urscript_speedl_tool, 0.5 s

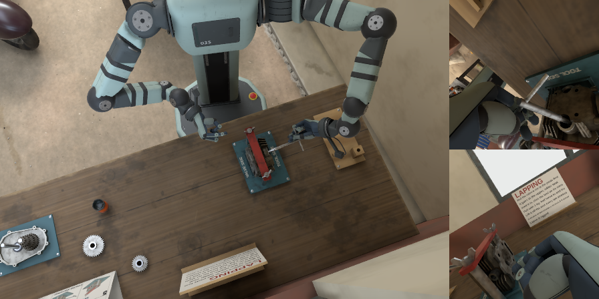R -28 1234 457, 97 17 -16, -16 1 -99, 0, tips 17 37 67, 15 40 104, 5 37 62, -8 34 55. L 189 1198 422, -91 28 -30, 1 -72 -70, 0, tips 12 -52 97, 18 -35 102, 3 -24 94, -9 -37 47. Base. Camera 1335, -2 95 31, 100 2 0

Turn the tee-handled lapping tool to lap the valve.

speedl(in_tool([0.000, 0.002, 0.001, 0.00, 0.00, 0.00]), a=5) # right
rq_move(255) # right
set_thumb([0.000, 0.000, 0.000]) # right
set_index([0.000, 0.000, 0.000]) # right
set_middle([0.000, 0.000, 0.000]) # right
set_ring([0.000, 0.000, 0.000]) # right
speedl(in_tool([-0.014, 0.006, 0.000, 0.00, 0.00, -0.41]), a=5) # left
rq_move(255) # left
set_thumb([0.000, 0.000, 0.000]) # left
set_index([0.000, 0.000, 0.000]) # left
set_middle([0.000, 0.000, 0.000]) # left
set_ring([0.000, 0.000, 0.000]) # left
set_base([0.000, 0.000, 0.000])
